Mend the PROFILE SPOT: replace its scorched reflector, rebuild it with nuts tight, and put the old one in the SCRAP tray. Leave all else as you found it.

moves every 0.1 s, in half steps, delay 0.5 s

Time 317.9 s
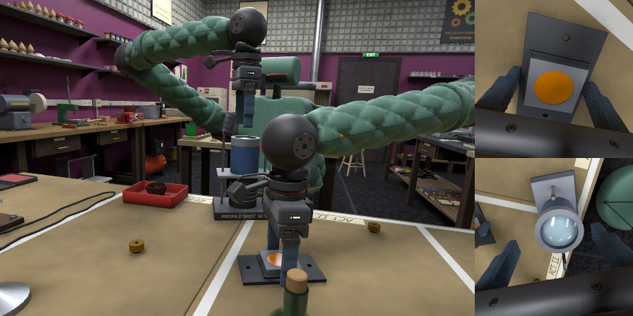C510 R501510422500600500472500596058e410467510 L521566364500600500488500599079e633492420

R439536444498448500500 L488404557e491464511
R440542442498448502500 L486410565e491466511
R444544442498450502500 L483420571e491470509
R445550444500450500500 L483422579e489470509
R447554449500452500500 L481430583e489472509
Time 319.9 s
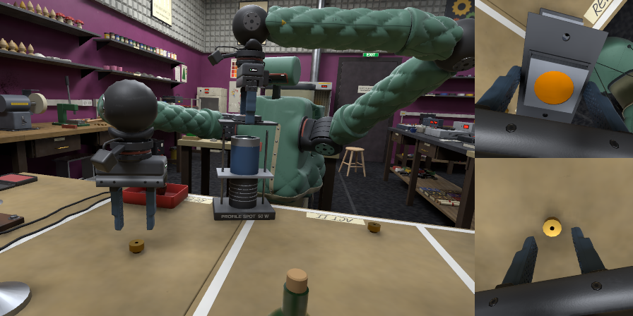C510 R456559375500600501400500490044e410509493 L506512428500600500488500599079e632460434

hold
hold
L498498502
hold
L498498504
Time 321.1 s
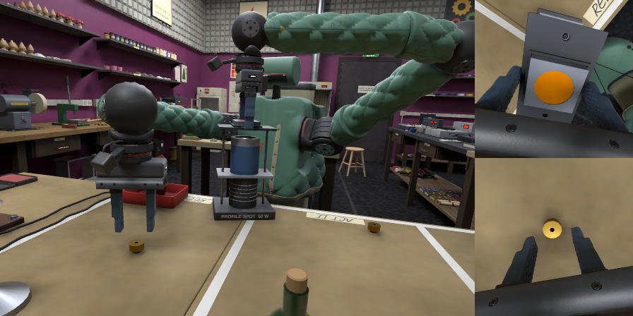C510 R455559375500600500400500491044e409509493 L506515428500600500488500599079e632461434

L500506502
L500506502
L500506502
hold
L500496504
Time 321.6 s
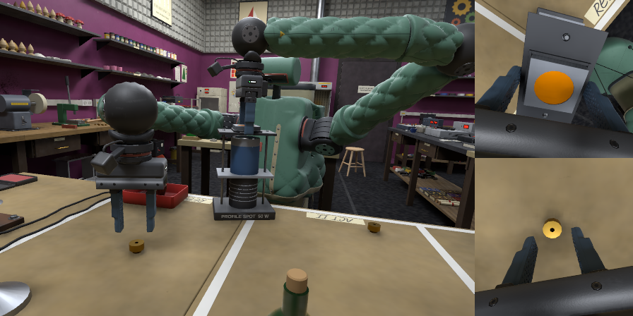C510 R456559375500600500400500491044e409509493 L506518428500600500488500599079e632462433

hold
hold
hold
hold
hold
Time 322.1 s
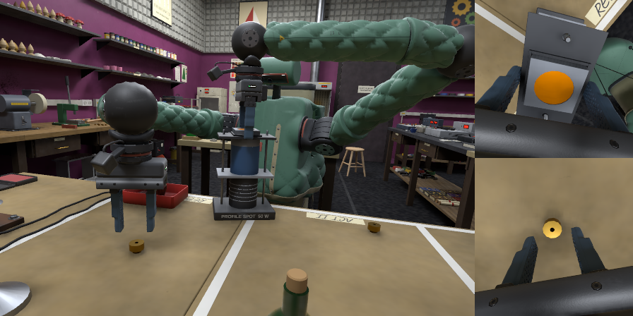C510 R455559375500600500400500491044e409509493 L506520428500600500488500599079e632463432

R500498504 L498496502500500500517
R502508502
R502520500 L500498504
R502526500 L500498504
R500522502
R500518504
R500514504
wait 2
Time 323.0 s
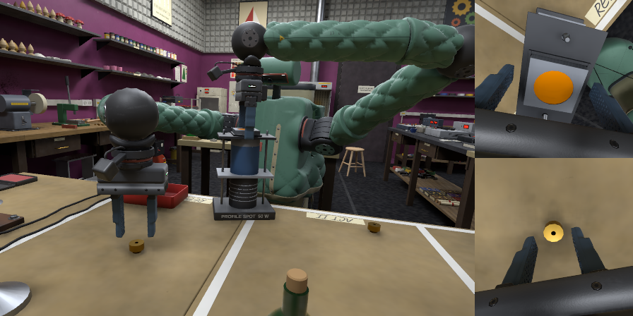C510 R456563374500600500400500491044e409511493 L506520428499600500488500599096e632463432

R500498502500500500476
hold
hold
R500496504
hold
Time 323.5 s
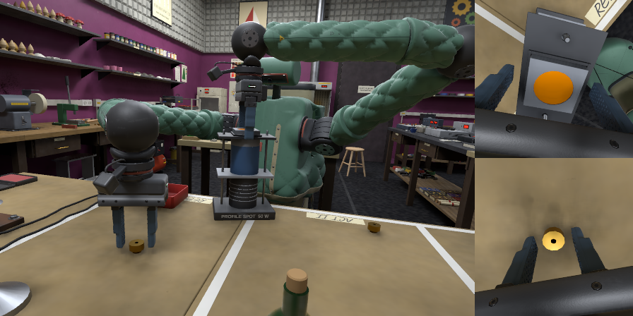C510 R456566374500600500400500491044e409512493 L506520428499600500488500599096e632463432

R500496504498500500494
hold
R500496502500500500500
R500496502
R500494502 L500494502
R500476504 L500476502
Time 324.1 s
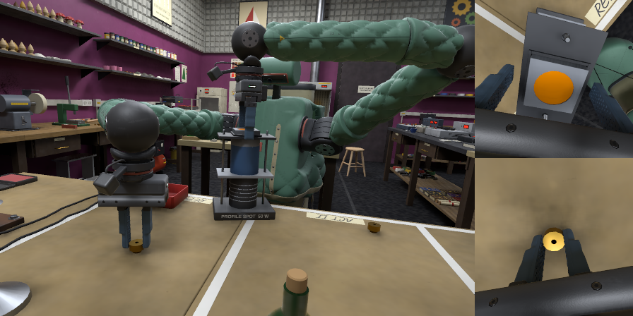C510 R456567375500600500400500491024e409513493 L506520428499600500488500599096e632463432

R501454508 L500458504
R511428519500496500500 L502450504498496500500
R520410531500492500500 L508456503500490500460
R529404544500488500500 L526468496500474500460e515492509
R535408552500486500500 L549482487500454500460e535496516
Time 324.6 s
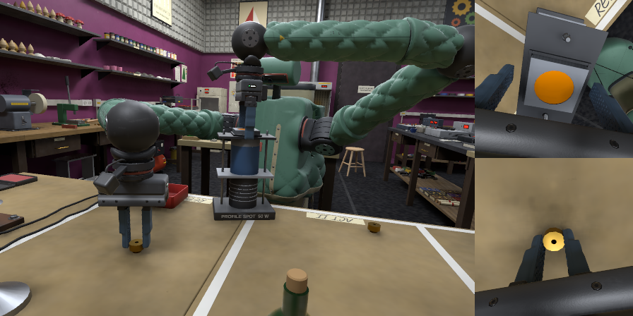C510 R456565374500600500400500491024e409512493 L506519427500600500488500599096e632463432

R540412559500486500500 L565494482500438500460e551502519
R542418563500484500500 L573502481500430498480e555510518
R546424567502482500500 L576506479500426498500e557512518
R548426571502482500500 L576512479500424500500e559516520
R548432571500482498500 L573516481498428500500e557518518
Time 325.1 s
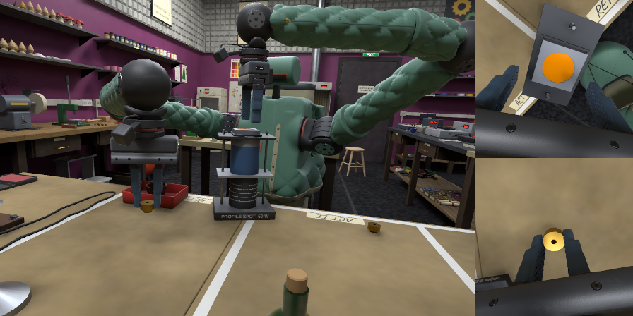C510 R463542384500600500402500481024e407501497 L513510425499600500464500593056e638460436

R549434573500482498500 L573518481498428498500e555522518
R553438578502480500500 L575520481500426498500e555524518
R555442578502480500500 L575524481500428500500e555530518
R551448573500482498500 L574526479500430500500e552548507
R548456571500482498500 L574530479500428500500e552564501
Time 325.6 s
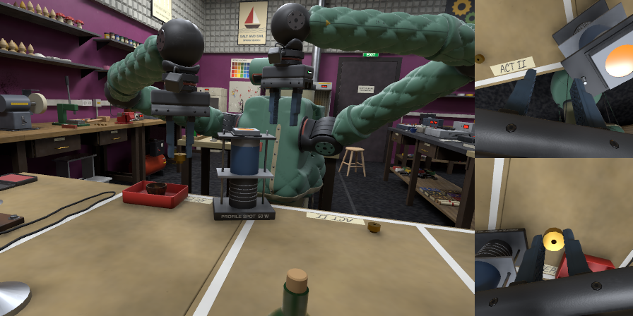C510 R474525400500600500405500468024e403491503 L531513420499600500417500556044e656462443

R540468563500484500500 L571536481500428498500
R533484550502488500500 L571538481500430498500
R520502531502492498500 L567542482500434500500e548568507
R509512515e502510494 L567548482498434500500e548576507
R502510504 L565558482498436498500e543566511
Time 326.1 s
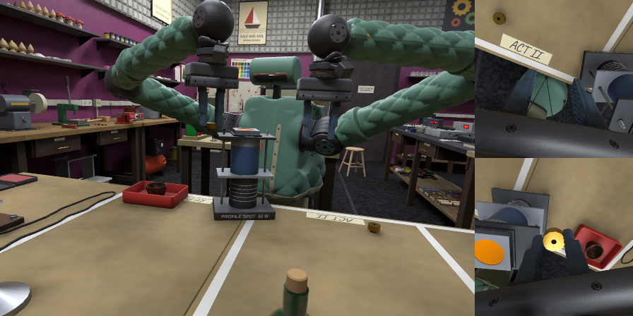C510 R488511419500600499412500452024e402484508 L551520414500600500400500494044e673473449

L561562484500440498500
L555570487500446500500e534572508
L547576489500454500500
L535578492500466500500
L520570495498480500500
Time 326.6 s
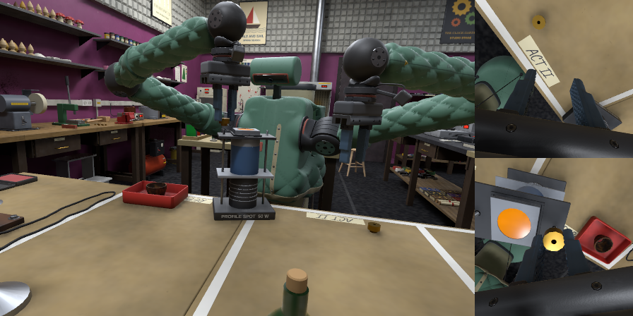C510 R493511426500600501416501446024e401483509 L570533409500600500422500437044e687490453

R498498504 L510558499498490500500e504536496
L504536502500496500500e497524492
L500518504
hold
L500496502
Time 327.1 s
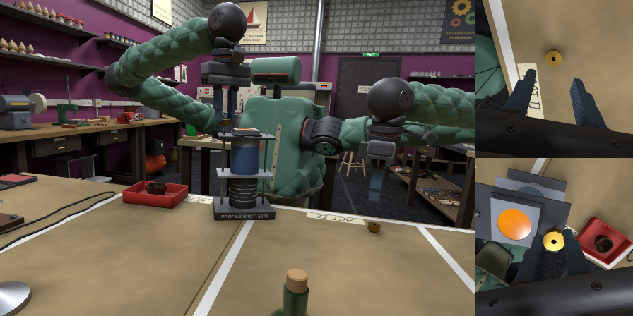C510 R493511426500600500416501446024e401483509 L581555405500600500451500413044e696506456

hold
hold
hold
hold
R498498504
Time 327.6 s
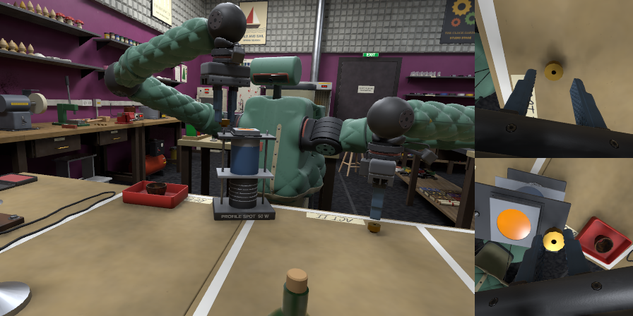C510 R493511426500600500416501446024e401483509 L581559405500600500452500412044e696509456

hold
R498498504
R498500504
R498504504
R498506502
R500506502
R500506504
R500510504
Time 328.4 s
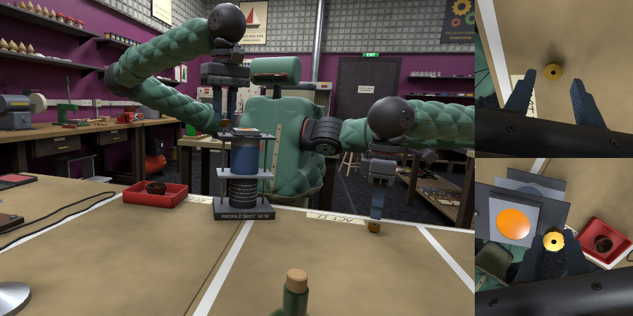C510 R492512426500600500416501446024e401483509 L581559405500600500452500412044e696509456

R498506504
hold
hold
hold
hold
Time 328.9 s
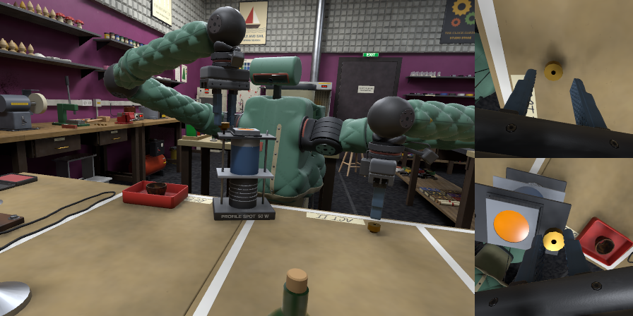C510 R492514426500600500416501446024e400485509 L581559405500600500452500412044e696509456

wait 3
R498496502500548500500
R498496502500594502500
R498496502500616502500e512464507
R498496502500616500500
R498496502500618500500e513462509
R498496502500618502500
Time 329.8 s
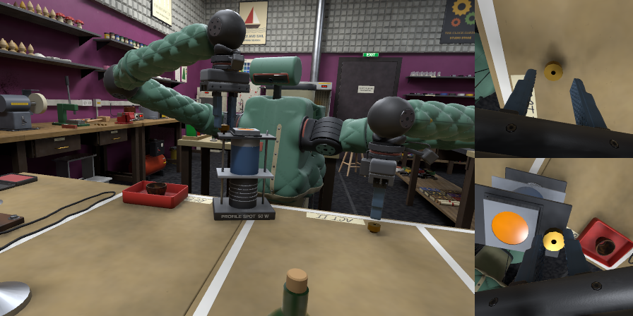C510 R493515426500600500410501456024e400484509 L581559405500600500452500412044e696509456

R498496502500618502500e517460509
R498496502500618502500
R498496502500618500500e519456511
R498496502500618500500
R498496502500616502500
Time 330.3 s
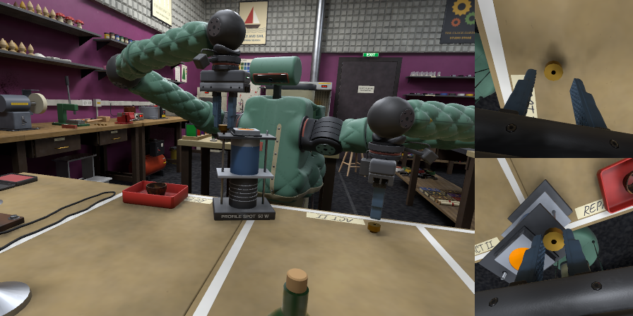C510 R492515426500600500418500557024e402474513 L581559405500600500452500412044e696509456

R498496502500618502500e529454510
R500496502500618502500
R500496502500618502500e533450512
R498496502500618502500
R498496502498618502500e539448513
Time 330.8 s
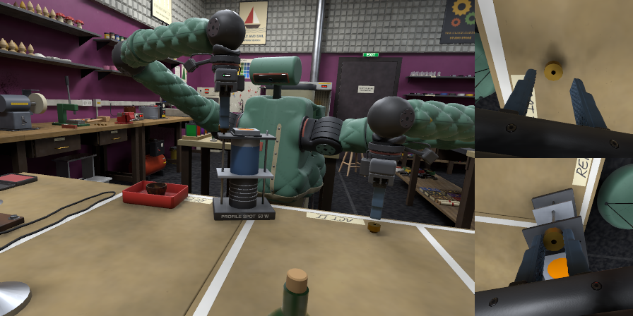C510 R492515426501600500510500599024e405462518 L581559405500600500452500412044e696509456

R498496502498616502500
R498496502500618502500e549448513
R498496502500616500500
R498496502500616502500e557446512
R498496502500616502500
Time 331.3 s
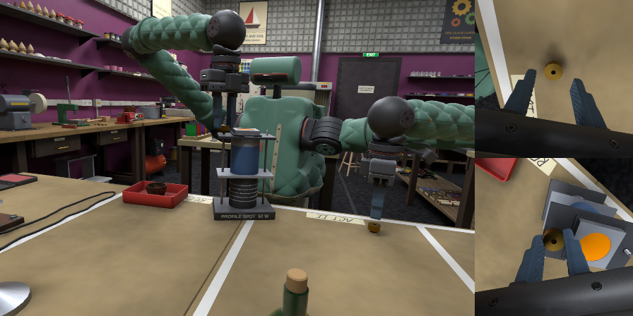C510 R492515426500600500592499539024e412448524 L581559405500600500452500412044e696509456

R498496502500618502500e569446510
R498496502500616502500
R498496502500618502500
R498496502500616502500e586454507
R498496502500608502500
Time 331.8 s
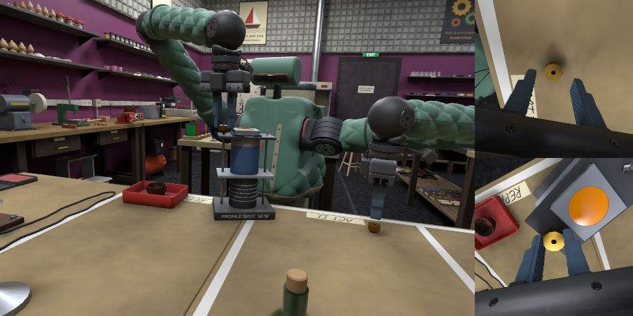C510 R493515426501600500578500438024e424433531 L581559405500600500452500412044e696509456

R498496502500570502500
R498496502500528502500
hold
R498496502500500500500
R500496504
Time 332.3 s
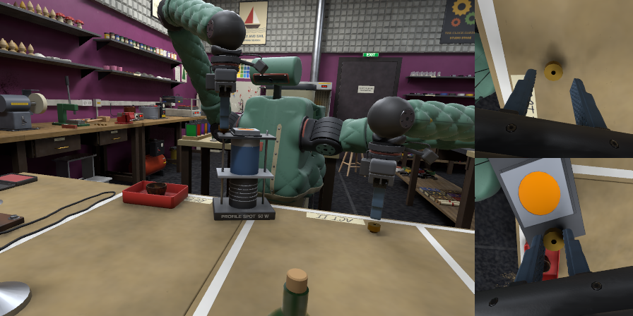C510 R493515426500600500479500402024e443419537 L581559405500600500452500412044e696509456

hold
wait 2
R498496502500452500510
R498496502500404500509
R498496502500386498500
R498496502500382498500e428562461
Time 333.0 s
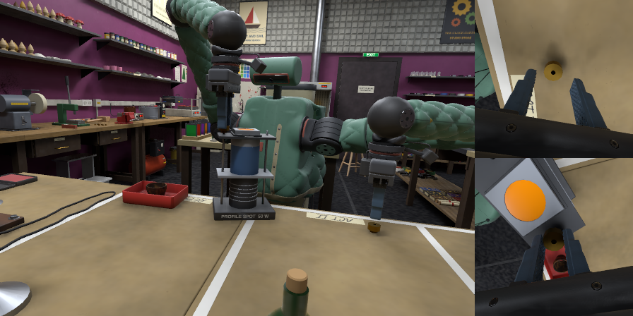C510 R493515426500600500474500403024e446418538 L581559405500600500452500412044e696509456

R500498504500384500500
R502498504500384500500
R500498504500384500500e446566460
R498498502500386500500
R500496502500386500500e460562463
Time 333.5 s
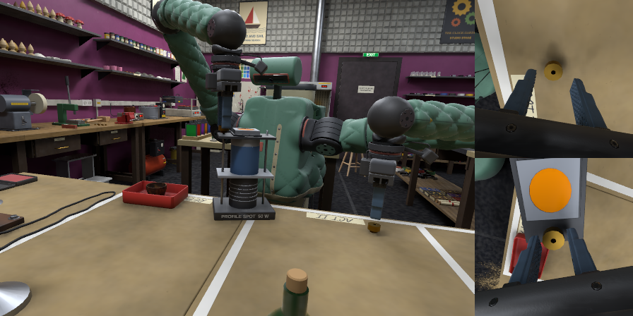C510 R492515426500600500548500412033e431428533 L581559405500600500452500412044e696509456

R500498502500384498500
R500498504500382498500e466562466
R500498504500384500500
R500496504500384500500
R500498504500382500500e476562466
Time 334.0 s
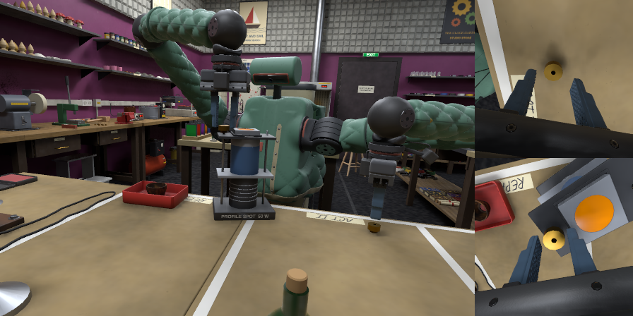C510 R492515426499600500600501498033e417442527 L581559405500600500452500412044e696509456

R498498502500384498500
R500496502500384500500e486554469
R500498504500386500500
R500496504500384500500e490552471
R498498502500384500500
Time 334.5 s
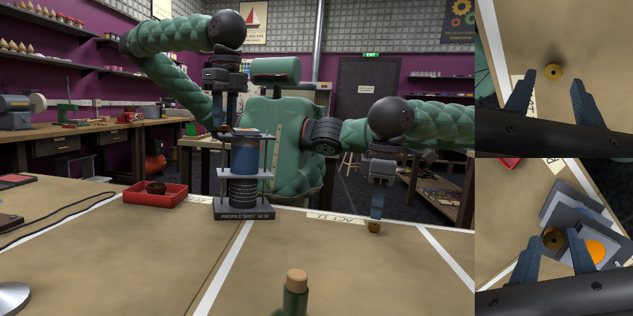C510 R492515426500600500550500587033e408457521 L581559405500600500452500412044e696510456

R500498502500386500500e494550472
R500498504500386500500
R500496504500386500500e498546474
R498498504500382500500
R500496504500384500500e500546474
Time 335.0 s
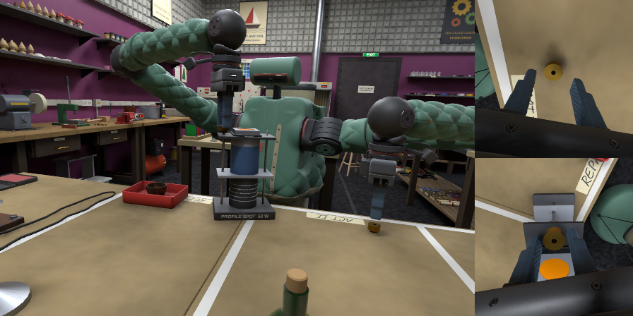C510 R492515426500600500448500586033e403470515 L581559405500600500452500412044e696510456

R500498502500382500500
R500496502500390500500e504540476
R500498502500432500500
R500496504500482500488
R500496504500544500500
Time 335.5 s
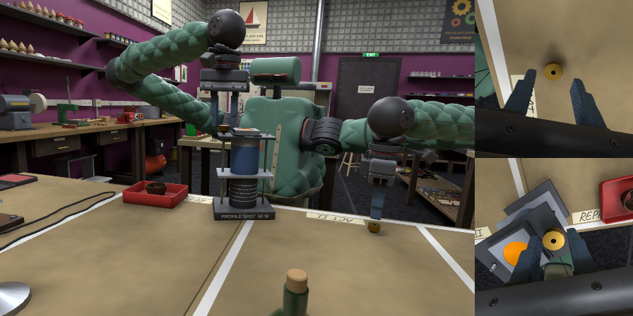C510 R492515426500600500400500498033e400481511 L581559405500600500452500412044e696510456

R500496504500590500500e510472505
R498498504500612500500
R498498504500618500500
R498498504500620500493e514464507
R498498504500616500504
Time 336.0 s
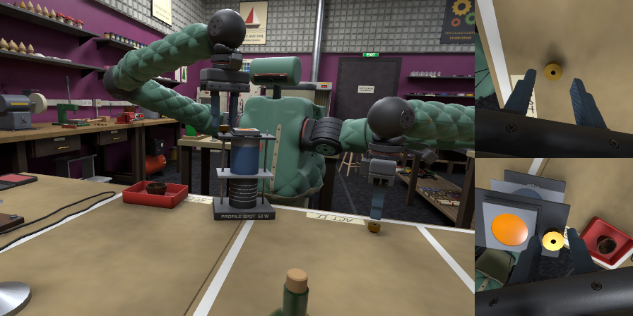C510 R493515426500600500408500460026e400485509 L581559405500600500452500412044e696510456

R500498504500616500500e518462507
R500498504500618500500
R500498502500614500500e522460507
R500498502502616500500
R500498502500618500500e526456508
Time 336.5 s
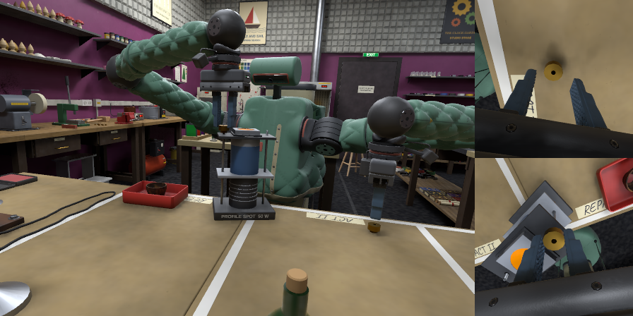C510 R492515426501600500419501558026e401474513 L581559405500600500452500412044e696509456

R500496502500616500500
R500496502500614500500e527456510
R500496502500616500500
R500496502500616502500e535452510
R500496502500616502500
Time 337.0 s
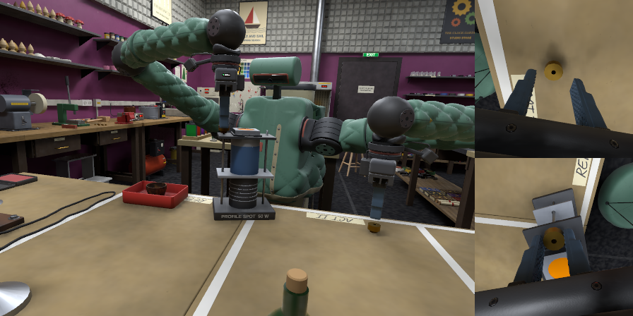C510 R492515426500600500513500599026e405462518 L581559405500600500452500412044e696510456

R500496502498618502500e543450511
R500496502498616502500
R498496502500618502500e551448511
R498496502500616500500
R498496502500614502500e559448512
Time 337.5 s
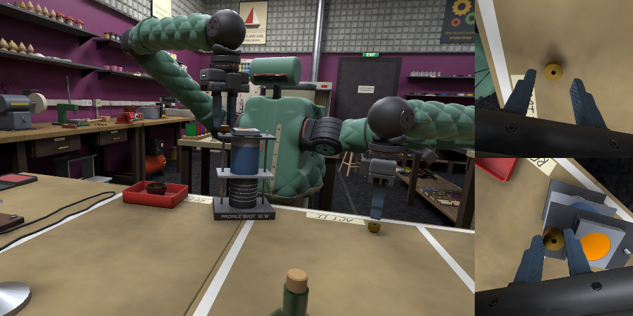C510 R492515426500600501593499538026e412449524 L581559405500600500452500412044e696509456

R498496502500616502500
R498496502500618502500
R498496502500616502500e576452509
R498496502500618502500
R498496502500610502500
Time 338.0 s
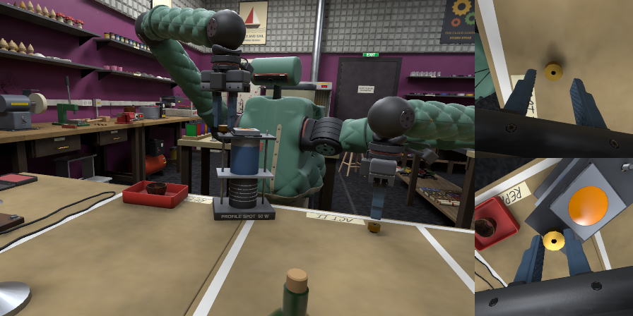C510 R493515426501600501579500438026e424434530 L581559405500600500452500412044e696509456

R498496502500568502500
hold
hold
hold
R500498504500500500500
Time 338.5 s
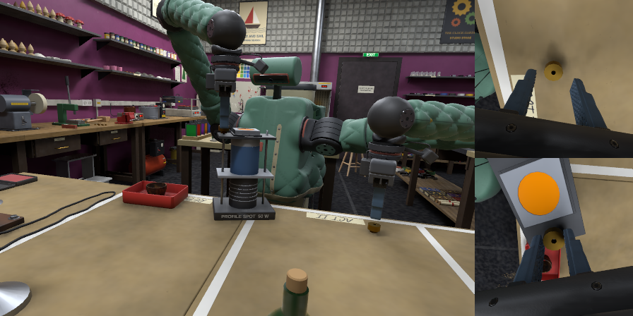C510 R493515426500600500485500401026e442420536 L581559405500600500452500412044e696509456

hold
hold
hold
R498496502500452500510
R498496502500404500507
R498496502500382498500
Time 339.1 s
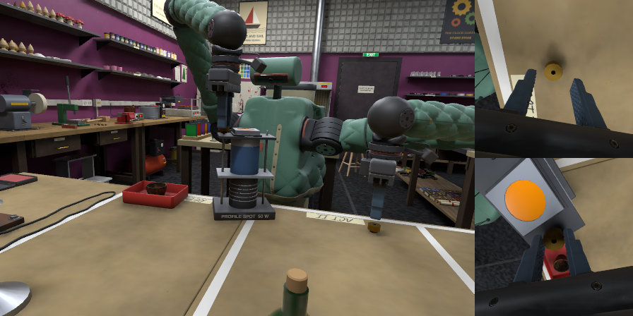C510 R493515426500600500474500403026e445419537 L581559405500600500452500412044e696509456

R498496502498382498500e432562462
R500498504498384498500
R502496504500386500500
R500496504500384500500e451566459
R498498502500382500500
R498498504500384500500e460562463
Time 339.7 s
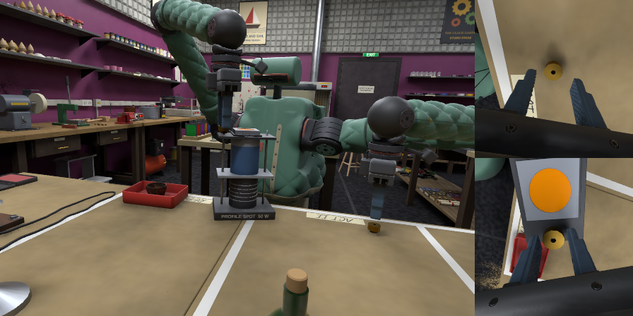C510 R492515426500600500548500412033e429429533 L581559405500600500452500412044e696509456

R498498504500382500500
R500496504500384500500e470562464
R502498502500382500500
R500496502500382498500e476560466
R500498504500384498500
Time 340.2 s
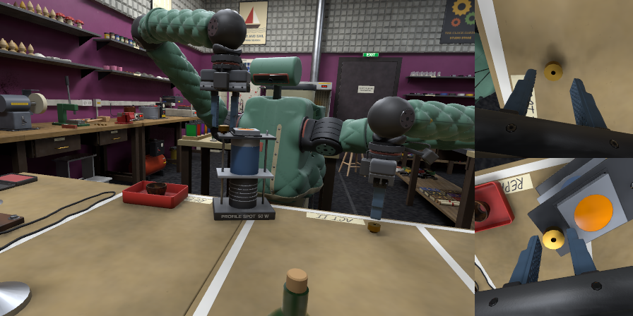C510 R492515426500600500600500508033e415444526 L581559405500600500452500412044e696509456

R500498504500386500500
R500498504500384500500e486556467
R498498502500384500500
R500498502500386500500e492552469
R500498504500382500500
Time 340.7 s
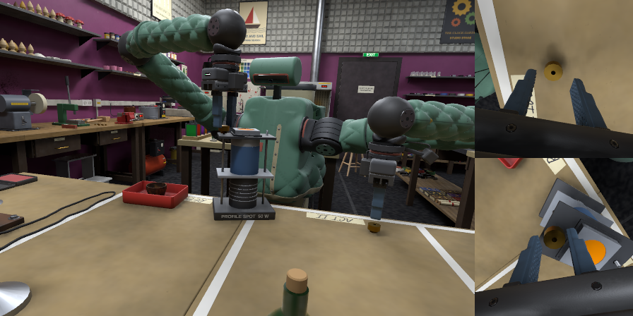C510 R492514426500600500551500586033e407458520 L581559405500600500452500412044e696510456

R500496504500384500500e494550472
R498498504500382500500
R498498502500386500500e500546474
R500498502500386500500
R500496504500382500500e502544474
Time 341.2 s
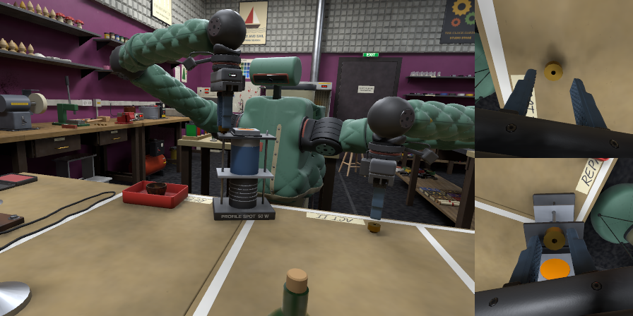C510 R492515426500600500440500580033e403471515 L581559405500600500452500412044e696510456

R500496504500382500500
R500498504500390500500
R500500502500432500500e505528482
R500498502500482500488
R500496504500542500500
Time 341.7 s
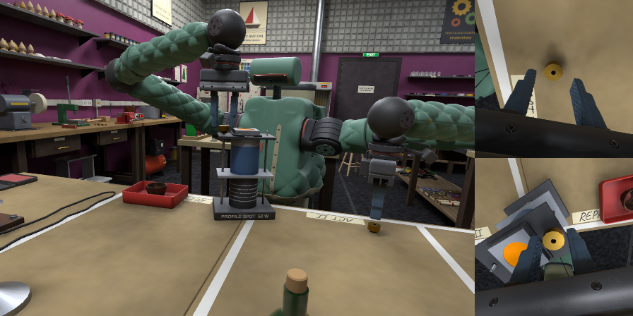C510 R492515426500600500400500498033e400482510 L581559405500600500452500412044e696510456

R500496504500590500500e508476505
R498496504500612500500
R498496504500618500500
R498496504500616500495e514464507
R500496502500616502500
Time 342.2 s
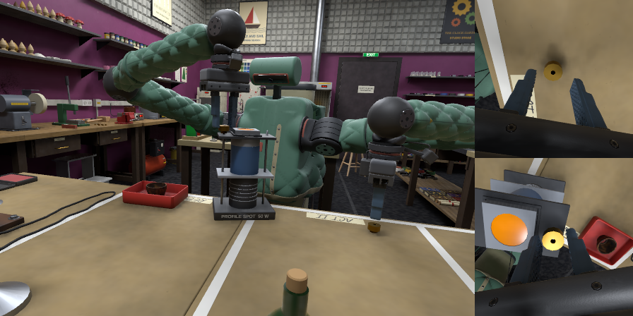C510 R492515426500600500408500460025e400486508 L581559405500600500452500412044e696510456

R500496502500616502500e517458509
R500496502500616500500
R500496502500616500500
R500496502500616500500e519460509
R500496502500618500500
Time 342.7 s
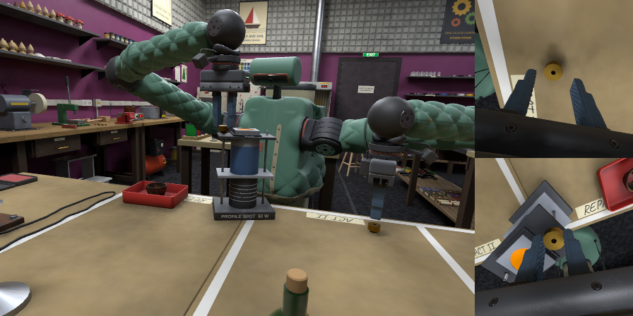C510 R492515426500600500419500559025e401475513 L581559405500600500452500412044e696510456

R500496502498618502500e525454512
R500496502500616502500
R500496502500616500500e531452512
R500496502498614500500
R500496502498616502500
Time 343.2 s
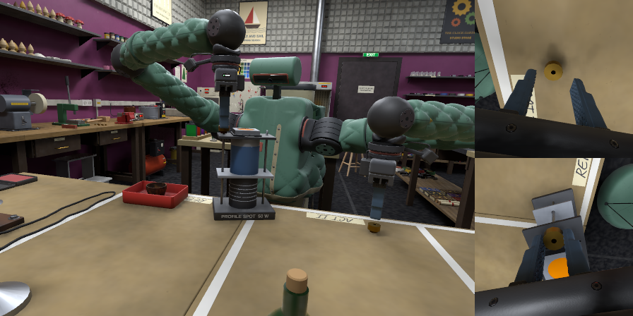C510 R492515426501600501513499599025e405463518 L581559405500600500452500412044e696510456

R500496502500618502500e541450511
R500496502500616500500
R500496502500614502500
R500496502500614502500e554450509
R500496502500616502500
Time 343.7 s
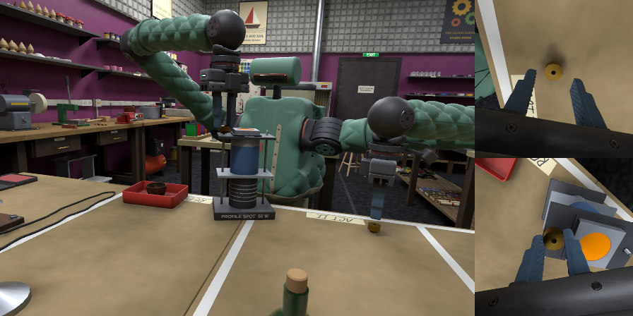C510 R492515426500600500593500538025e411450524 L581559405500600500452500412044e696510456

R500496502498618502500e563448512
R498496502498616502500
R498496502500616500500e571450511
R498496502500614500500
R498496502500610502500
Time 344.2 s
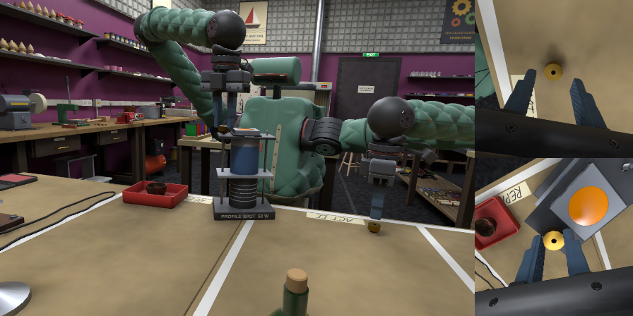C510 R492515426500600501571500430025e423435530 L581559405500600500452500412044e696510456

R498496502500570502500
R498494502500528500500
hold
hold
R500498504500500500500
